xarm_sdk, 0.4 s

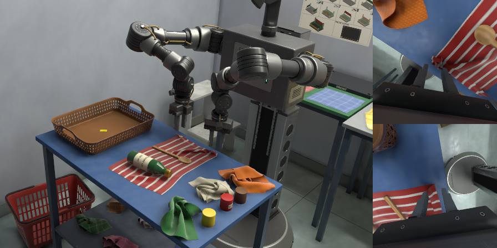R 346 -198 55, 1 0 -100, -100 0 -1, 34. L 347 13 56, 0 0 -100, 42 -91 0, 34. Base. Camera 1591 918 947, -67 -58 -47, -68 73 7
right.set_servo_cartesian([346.4, -198.2, 54.6, -179.7, 0.1, -90.1])
right.set_gripper_position(262)
left.set_servo_cartesian([346.9, 13.0, 55.5, 179.9, -0.2, 24.6])
left.set_gripper_position(259)
base.move(0.0, 0.0, 0.0)

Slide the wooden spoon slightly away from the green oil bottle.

right.set_servo_cartesian([386.9, -216.0, 80.3, -179.8, 0.1, -90.1])
left.set_servo_cartesian([380.1, 58.7, 84.1, 180.2, 0.0, 37.0])
